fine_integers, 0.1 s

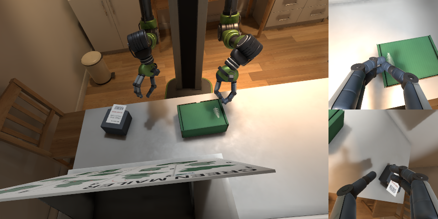R 595 -181 182, 69 -20 -69, 47 -60 64, 30, tips 0 -24 145, 12 23 146, -12 23 147. L 597 187 149, 57 -1 -82, -6 -100 -3, 0, tips 0 5 144, 12 -3 146, -12 -3 146. Base. Camera 1078 48 806, -53 -16 -83, -11 99 -12
59521,-18080,18176,22948,10093,8235,2969,0,-2416,14527,1152,2263,14647,-1151,2264,14651,59670,18745,14885,-29802,1025,-9404,0,0,477,14434,1151,-334,14641,-1151,-340,14609,0,0,0

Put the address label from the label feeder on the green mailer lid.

57977,-22281,18244,20950,11514,8354,3014,0,-2439,14533,1152,2314,14626,-1151,2278,14632,60818,20297,14703,-31074,-1645,-9313,0,0,379,14406,1151,-263,14585,-1152,-111,14586,2,9,2
